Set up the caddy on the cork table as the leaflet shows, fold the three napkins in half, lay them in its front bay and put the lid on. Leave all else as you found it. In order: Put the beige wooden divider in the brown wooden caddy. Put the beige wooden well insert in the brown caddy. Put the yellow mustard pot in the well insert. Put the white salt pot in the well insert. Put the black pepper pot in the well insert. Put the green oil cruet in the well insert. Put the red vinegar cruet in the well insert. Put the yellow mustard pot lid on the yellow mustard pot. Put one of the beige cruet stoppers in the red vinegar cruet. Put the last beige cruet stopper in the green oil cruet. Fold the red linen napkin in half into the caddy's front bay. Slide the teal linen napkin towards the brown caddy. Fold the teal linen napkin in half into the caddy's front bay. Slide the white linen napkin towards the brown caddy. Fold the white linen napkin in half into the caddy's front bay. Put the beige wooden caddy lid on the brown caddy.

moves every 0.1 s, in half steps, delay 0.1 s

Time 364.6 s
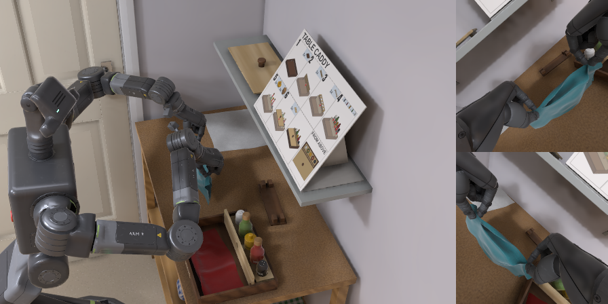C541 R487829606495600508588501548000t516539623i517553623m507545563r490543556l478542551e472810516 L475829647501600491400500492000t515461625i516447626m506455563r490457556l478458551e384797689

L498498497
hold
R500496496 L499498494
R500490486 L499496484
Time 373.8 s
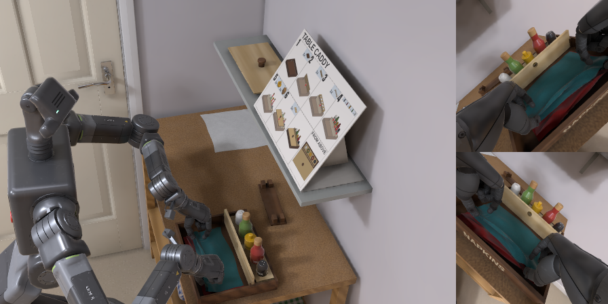C541 R488860524495600508588500548008t515530624i515564625m506543574r490540566l479539559e435812436 L481861568501600491400500492009t515470624i516436625m506457575r490460566l479461559e431817646

R498474501 L493472500
R498468501 L493466500
R498458501 L494458499
R498454501 L496454500
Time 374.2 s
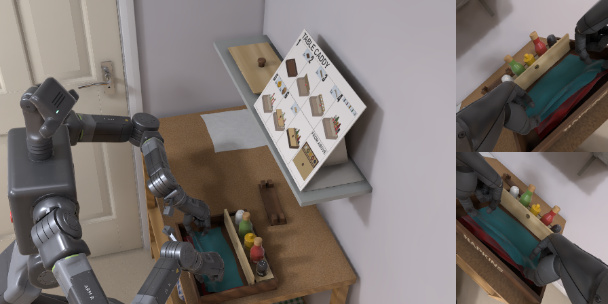C541 R488856523496600508588500547008t515530624i515564625m506543574r490540566l479539559e436810436 L480856567501600491400500492009t515470624i516436625m506457575r490460566l479461559e432815646

R498454501 L496450500
R497458502 L496454500
R497464502 L498462501
R498472501 L498474501
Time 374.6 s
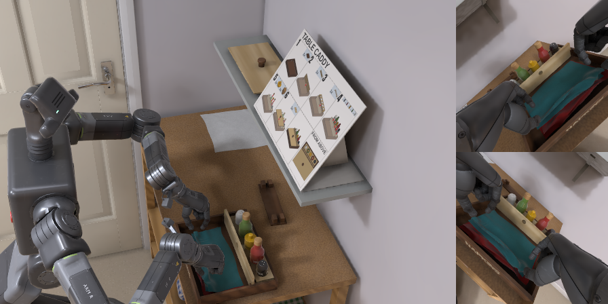C541 R488847523496600508588500547008t515530624i515564625m506543574r490540566l479539559e437808436 L480847567501600491400500492009t515470624i516436625m506457575r490460566l479461559e434810646

R498484501 L498484501
hold
hold
hold
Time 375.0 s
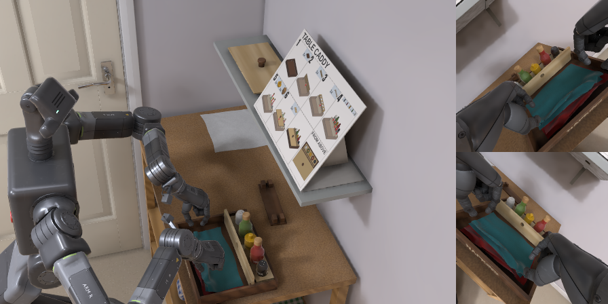C541 R488845523496600508588500548008t515530624i515564625m506543574r490540566l479539559e437807436 L480845567501600491400500492009t515470624i516436625m506457575r490460566l479461559e434809646

L497496521
L494496544501498502500
L492494571502496503500e472498550
R498496504 L490494586505494504500e466498559
L491494595505494504500
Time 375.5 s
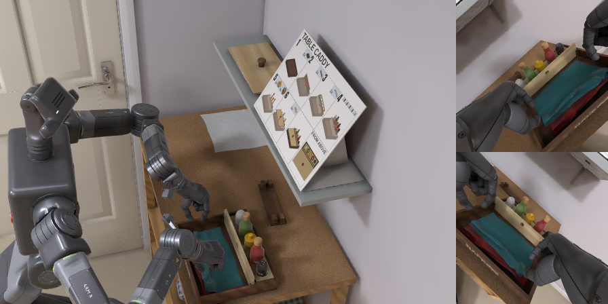C541 R488845523495600508588500548008t515530624i515564625m506543574r490540566l479539559e437807436 L479845574500600492400499491009t515470624i516436625m506457575r490460566l479461559e431808651

L491496595505494504500
L492496594503494505500
L495496595504494507500
L502498595504494507500
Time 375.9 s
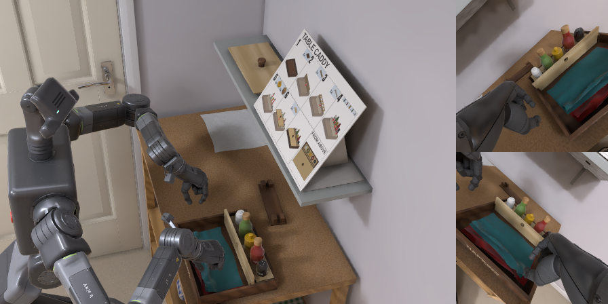C541 R488845524496600508588500548008t515530624i515564625m506543574r490540566l479539559e437808436 L477844595497600495401496486009t515470624i516436625m506457575r490460566l479461559e420806667

L509502594
L512504596504496502500
L512504596504496502500
L514502595505494504500
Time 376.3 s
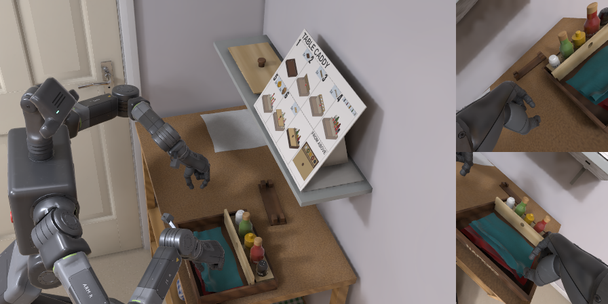C541 R488845524495600508588500548008t515530624i515564625m506543574r490540566l479539559e437808436 L479845613494600498402493483009t515470624i516436625m506457575r490460566l479461559e410804675

L514504595505494504500
L514504595505496504500
L514504595502496503500
L514504595502496503500
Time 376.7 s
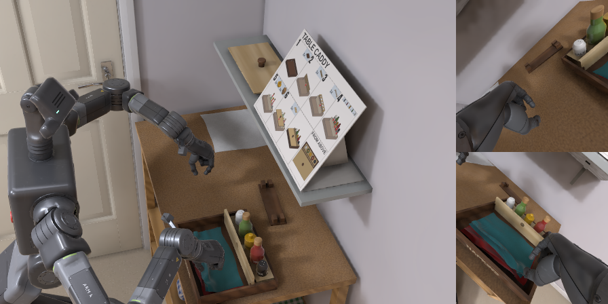C541 R488845524496600508588500548008t515530624i515564625m506543574r490540566l479539559e437808436 L482846631491600500402491480009t515470624i516436625m506457575r490460566l479461559e402802681

L513504593504494502500
L514504595505496504500
L515504592505496504500
L516504594504496502500
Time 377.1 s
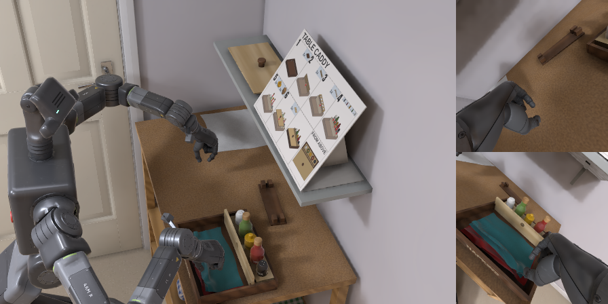C541 R488845524496600508588500548008t515530624i515564625m506543574r490540566l479539559e437808436 L484847647488599502403489477009t515470624i516436625m506457575r490460566l479461559e398801683

L515504592504494502500
L512502587504494502500
L511502578504496502500
L508502559
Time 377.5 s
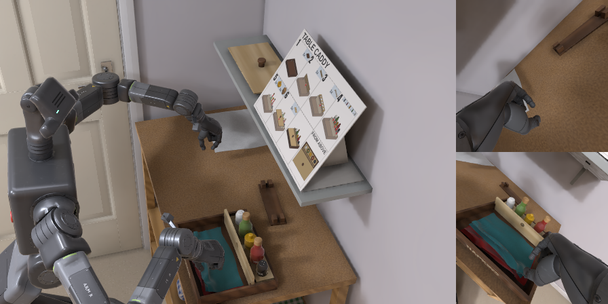C541 R488845524496600508588500548008t515530624i515564625m506543574r490540566l479539559e437808436 L487848665486599503404487474009t515470624i516436625m506457575r490460566l479461559e396800684

L505502542503498501500
L501500521
L500498507
hold
